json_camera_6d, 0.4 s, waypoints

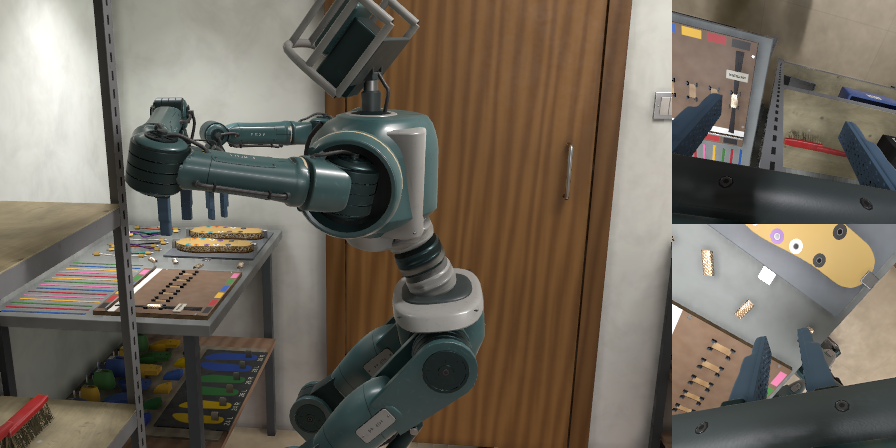R -307 -27 1845, 1 97 26, 76 -17 63, 27. L -311 -5 1390, 0 97 26, -12 26 -96, 110. Base. Camera 582, 0 -97 -26
{"right": {"position": [-0.307, -0.027, 1.845], "rotation": [-0.651, -0.190, 0.735, 0.759, -0.172, 0.628], "gripper": 0.027}, "left": {"position": [-0.311, -0.005, 1.390], "rotation": [0.993, 0.029, -0.118, -0.122, 0.256, -0.959], "gripper": 0.110}, "base": [0.000, 0.000, 0.000]}

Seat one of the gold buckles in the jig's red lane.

{"right": {"position": [-0.323, 0.009, 1.843], "rotation": [-0.277, -0.244, 0.929, 0.961, -0.070, 0.268], "gripper": 0.027}, "left": {"position": [-0.311, -0.005, 1.390], "rotation": [0.992, 0.029, -0.119, -0.122, 0.255, -0.959], "gripper": 0.110}, "base": [0.000, 0.000, 0.000]}
